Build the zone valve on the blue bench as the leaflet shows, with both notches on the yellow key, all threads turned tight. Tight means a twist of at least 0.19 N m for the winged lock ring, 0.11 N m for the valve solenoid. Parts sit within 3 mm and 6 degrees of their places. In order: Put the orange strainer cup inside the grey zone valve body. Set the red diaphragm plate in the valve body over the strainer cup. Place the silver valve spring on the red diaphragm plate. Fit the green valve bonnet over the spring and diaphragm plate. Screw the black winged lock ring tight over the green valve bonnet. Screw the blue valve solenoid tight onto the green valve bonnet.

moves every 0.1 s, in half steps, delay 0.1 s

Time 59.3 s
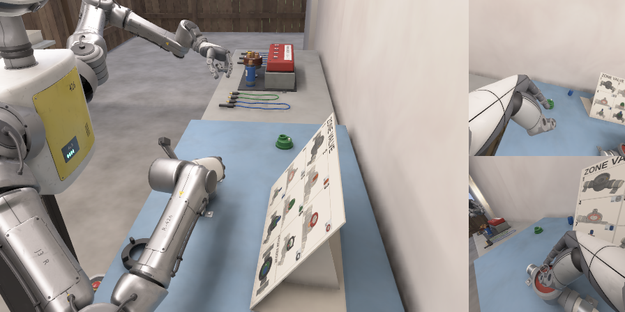C532 R477636453475563574595500532008t516534634i517567635m507549568r489547560e445632327 L487600555512564424401500484012t515470635i516429636m507453580r489457571e372545588

R496512498
R496514498
R499512497
R499510497
R498508499
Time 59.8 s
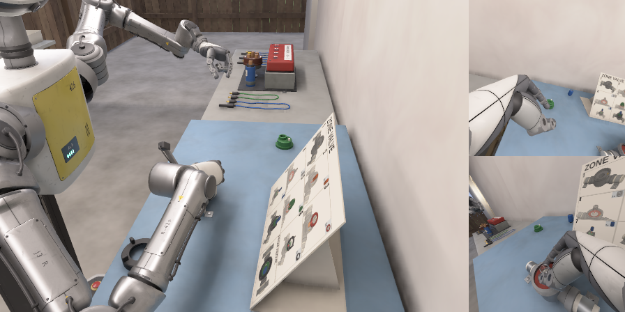C532 R476639453475563574595500532008t516534634i517567635m507549568r489547560e444633327 L487600555512564424401500484012t515470635i516429636m507453580r489457571e372545588

R498504499
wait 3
Rt502509498i501492498
Rt500503499i500497499
Rt500499500i500501500
hold
Rt500499500
Rt500499500i500501500
Rt500497500i500503500
Rt499496500i500504500
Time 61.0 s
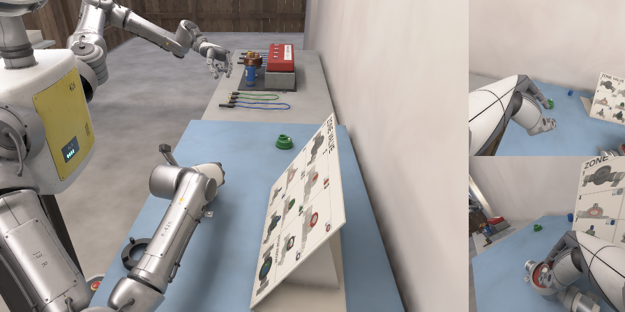C532 R476640453475563574595500532011t515532634i517569635m507549568r489547560e443634327 L487600555512564424401500484012t515470635i516429636m507453580r489457571e372545588

Rm500500502r500499503
Rm500498507r500499505
R498496499m500498508r500499506 L499498497t500501500
R496482498m500498505r500499506 L510504499t500504500i500496500
R497464494m500499504r500499505 L524514497t499507500i500493500
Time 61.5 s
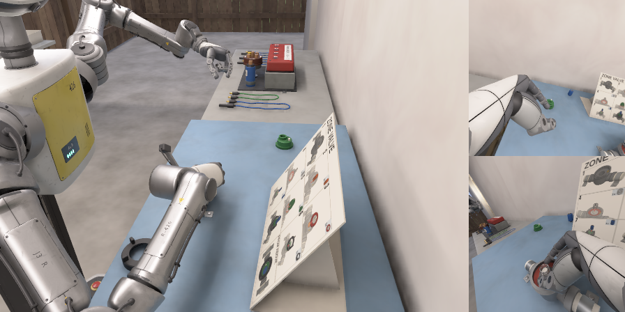C532 R476640453475563574595500532016t515528634i517573635m507547574r489546565e443634327 L487600555512564424401500484012t515470635i516429636m507453580r489457571e372545588

R497448471502506501500m500500502r500498504 L551532493500498500500t499510500i500490500
R495444441504514500500m500500502 L575548488t498511500i499489500
R493464403506522501500m500501502 L593560484500498500500t498511499i499489499
R492488375508528502500r500500501 L598564482501496498500t499509499i500490499
R490502363511532501500m500501502 L600566483501494498500i500494500
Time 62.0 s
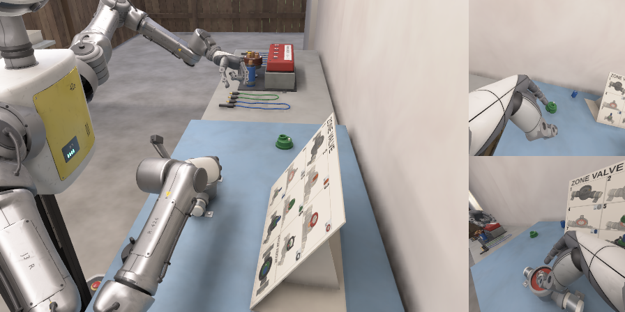C532 R476630443482561577597500523016t515528634i517574636m507546578r489543571e439628318 L502609554512563424401499483033t513483634i516415636m507453580r489457571e390547590

R491504361511534501500e352464404 L599568485
R498506365509538500500e355464424 L601568486500496500500
R511504370504540500500 L601570486500494500500t500501500e616540478
R528484381496534500500 L591572479
R540460392486522501500 L575570470
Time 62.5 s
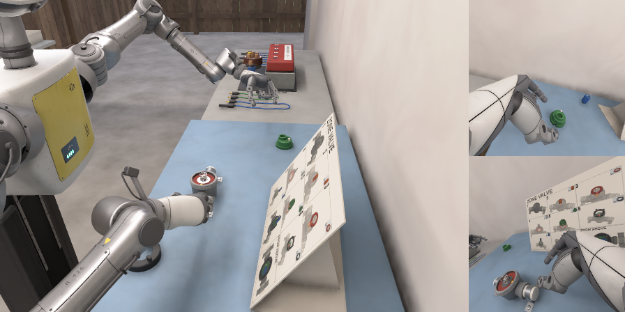C532 R476630412504555583600500495016t515528634i517574635m507547580r489544571e404618295 L526625550514563423402499481042t512489634i516409635m507453580r489457571e420554588

R537452402483506502500 L549562467501496498500
R525456411486498501500 L528548470
R512472427493500501500 L511530476
R502490449497504501500 L503518481
R501502473 L500508491
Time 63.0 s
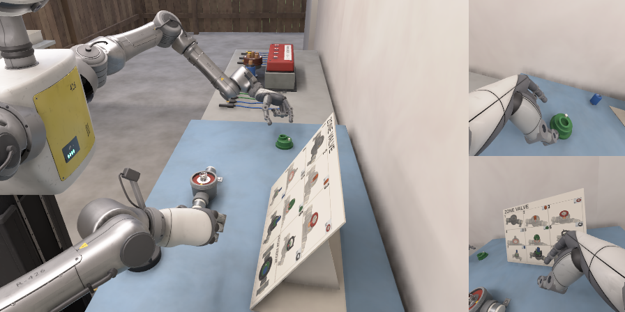C532 R485621384513564576599500483016t515528634i517574635m507547580r489544571e396589285 L541641543516563424402500480042t512489634i516409635m507453580r489457571e433565584

L500504496
hold
hold
hold
hold
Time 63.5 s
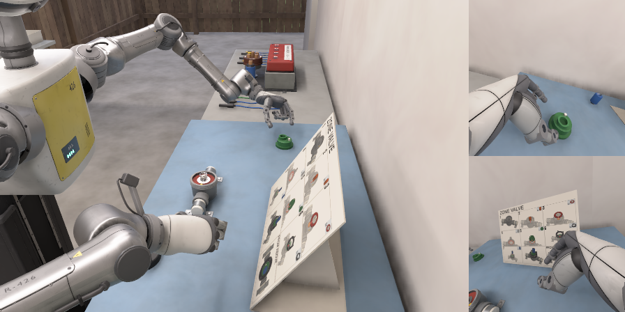C532 R486622381514564575598500482016t515528634i517574635m507547580r489544571e394586284 L541643541516563424402500479042t512490634i516409635m507453580r489457571e433567584

hold
L499508488
L503516477
L506526464
L507530458
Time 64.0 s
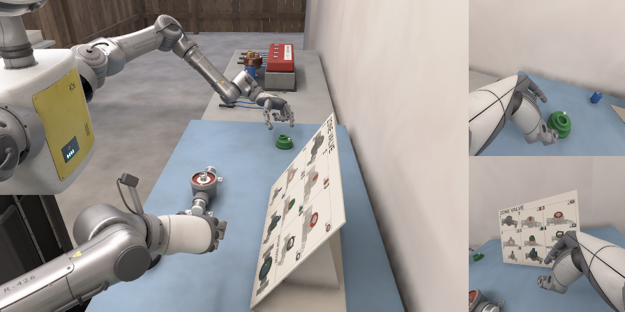C532 R485622381514564575598500482016t515528634i517574635m507547580r489544571e394586284 L542644539516563424402500479042t512490634i516409635m507453580r489457571e434569584

L506530460
L505524466
L505520473
L503516477
hold
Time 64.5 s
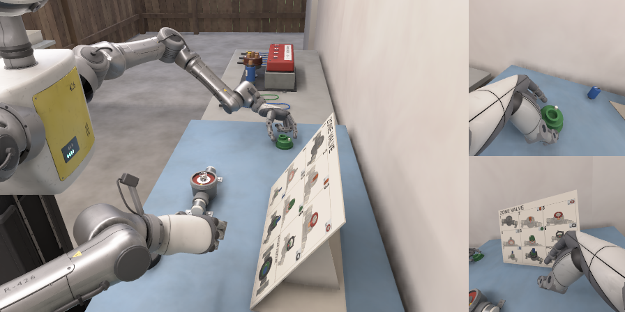C532 R485622381514564575598500482016t515528634i517574635m507547580r489544571e394586284 L544652530516563424402500479042t512490634i516409635m507453580r489457571e435580583

hold
L498498499
Li500501500
Lt500496500i500505500
Lt501493500i500508500
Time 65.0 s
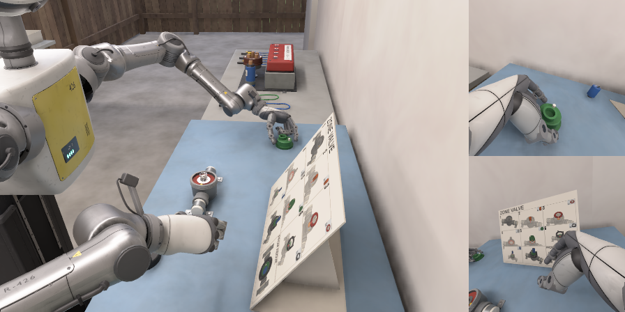C532 R485622381514564575598500482016t515528634i517574635m507547580r489544571e394586284 L544653529516563424402500479042t512490634i516409635m507453580r489457571e435583583

Lt501490500i500505500
Li500505500
Lt499502500
Lt499499500i501509499m500500499r500500499
Lt500492499i502513498m500500496r500500497
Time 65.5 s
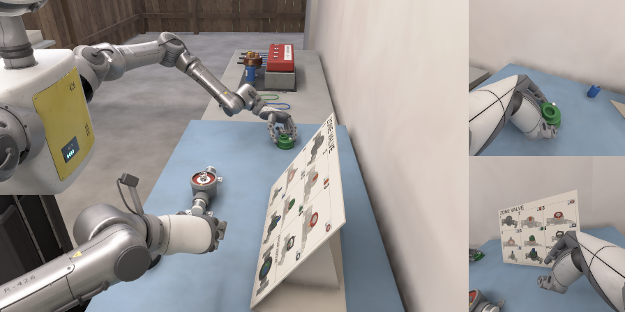C532 R485622381514564575598500482016t515528634i517574635m507547580r489544571e394586284 L544653529516563424402500479031t513482634i516416636m507453580r489457571e435583583

L498494499t501487498i502512498
L496478498t501483498i501513498m500500497r500500497
L496460500t501484498m500500497r500500497
L496450500t501484498i501514498m500500497r500500497
L497452501t501485498m500500497r500500497
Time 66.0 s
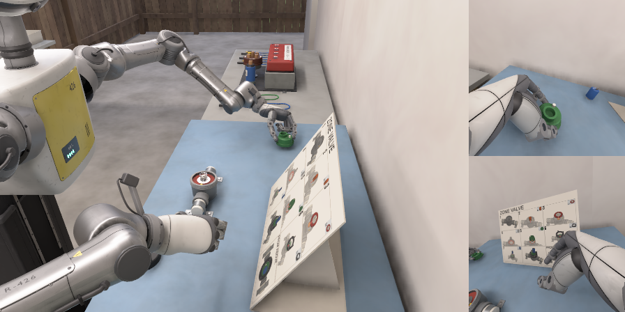C532 R486622381514564575598500482016t515528634i517574635m507547580r489544571e394586284 L544649529517563424402500479030t513482634i516419635m507453575r489457567e434580584

L496468498t501485498m500500497r500499497
R498498499 Lt501485498m500500497r500499497
L498498499t501485498m500500497
Lt501485498m500499498r500499498
Lt501485498m500499498
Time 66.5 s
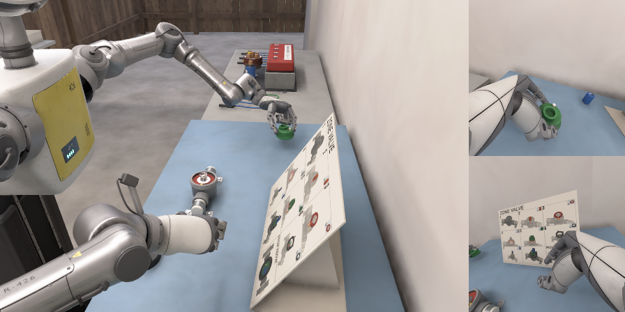C532 R485622381514564575598500482016t515528634i517574635m507547580r489544571e394586284 L544643529516563424402500479030t513483634i516419635m507453570r489456562e434575584

L496496498t501485498m500499499r500499499
L489486494498502499500t501485498m500499499r499498499
L478478490498506499500t501485498
L450490475494516499500
L419510461488528498500
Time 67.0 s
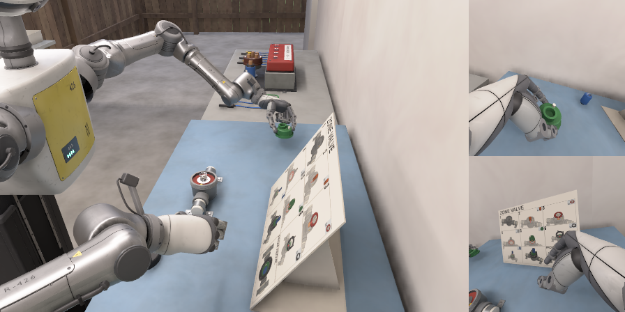C532 R485622381514564575598500482016t515528634i517574635m507547580r489544571e394586284 L542641528515562423402500481031t513483634i516419635m507451568r489453560e433572584

L402518450485546499500
L398512445486562501500
L414494449491578504500
L435478456496588503500
L451466460501592503500e588500443
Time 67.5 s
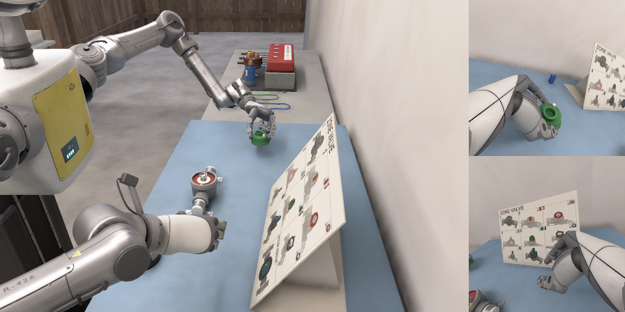C532 R485622381514564575598500482016t515528634i517574635m507547580r489544571e394586284 L519642516481554418403501523031t513483634i517419635m507451568r488453560e438564581

L456464460504594502500e584518441
L455464462504594502500e587516431
L456462460503592499500e588504420
L457460457501592498500e581502416
L454460455501592498500e574506417
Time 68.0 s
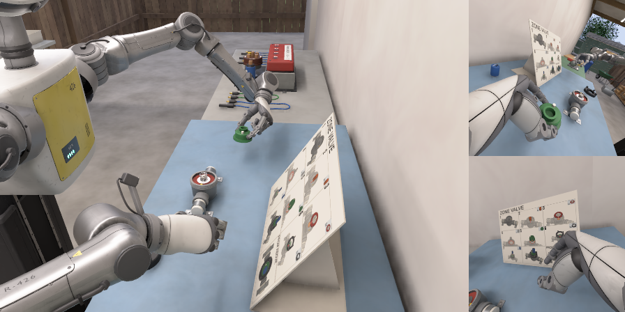C532 R486622381514564575598500482016t515528634i517574635m507547580r489544571e394586284 L505634508429556457448500585031t513483634i517419636m507451568r488453560e458564566

L452460454501592498500e570498413
L452462454501592498500
L451464451501592498500
L452470449500592500500
L452474445500592500500
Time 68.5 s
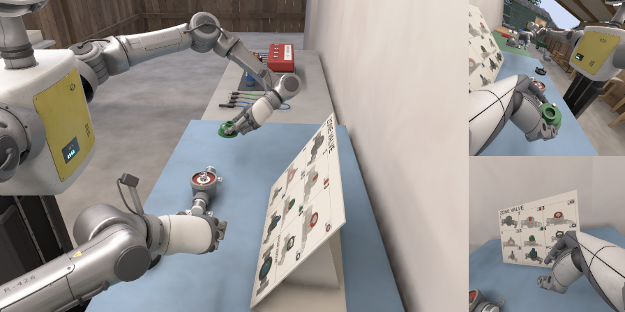C532 R485622381514564575598500482016t515528634i517574635m507547580r489544571e394586284 L493625499421558521525499597031t513483634i517419636m507451568r488453560e473560546

L454478441498590499500e543466387
L456484438499590497500e536460378
L459490437498590499500
L460496435496590498500
L461500434496590500500e513476378
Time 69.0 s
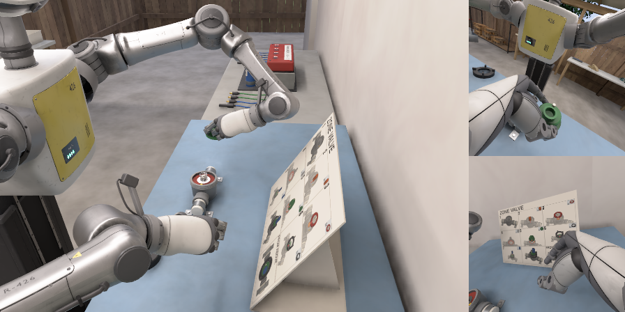C532 R485622381514564575598500482016t515528634i517574635m507547580r489544571e394586284 L484621486460558571587499550031t513483634i517419636m507451568r488453560e483551519

L464504431496590500500e502462360
L467508430496588500500e491458357
L470510429496588500500e477454353
L472512433497588501500e469462368
L474512438497582501500e468476390
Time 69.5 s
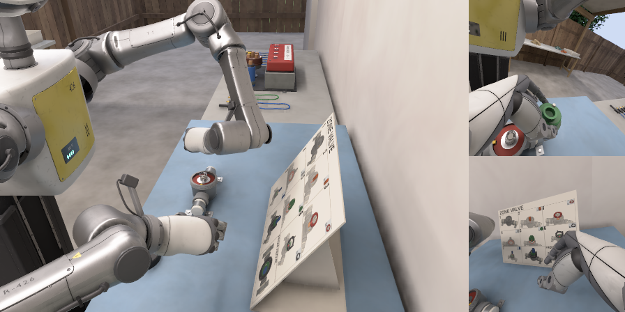C532 R485622381514564575598500482016t515528634i517574635m507547580r489544571e394586284 L479622471517561578598499480031t513483634i517419636m507451568r488453560e482542485

L477512445496574503500e471488414
L482516457496560503500
L487522470497544501500
L491526484497526501500
L495530493499512502500
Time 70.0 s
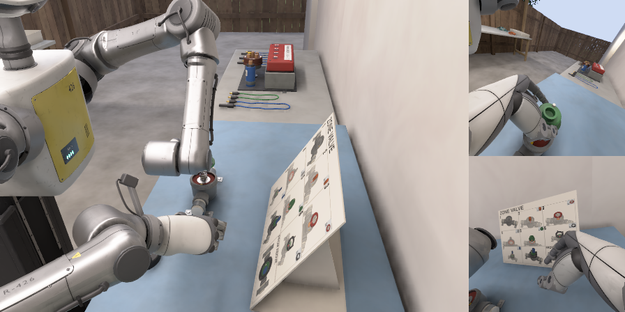C532 R485622381514564575598500482016t515528634i517574635m507547580r489544571e394586284 L475627454561562549563499422031t513483634i517419636m507451568r488453560e475538463

L498524499
L499516502
L496508503
hold
hold
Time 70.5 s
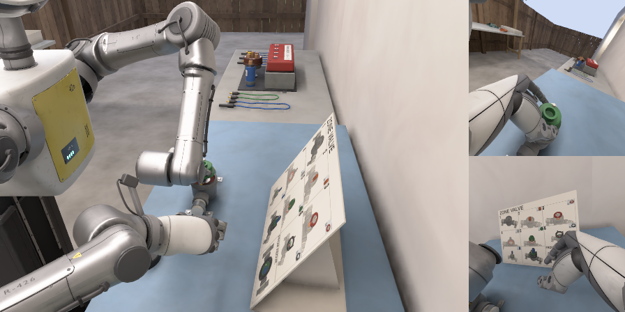C532 R486622381514564575598500482016t515528634i517574635m507547580r489544571e394586284 L475633453563563545559499419031t513483634i517419636m507451568r488453560e475542461

hold
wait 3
L499500506
hold
hold
Lt504485498i501514498
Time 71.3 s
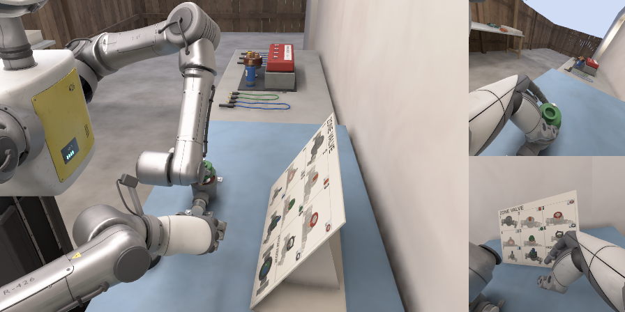C532 R485622381514564575598500482016t515528634i517574635m507547580r489544571e394586284 L475633453563563545559499419031t513483634i517419636m507451568r488453560e476542461

hold
hold
L496500503
L496502503t504486498i501513497
L496510503t504487498
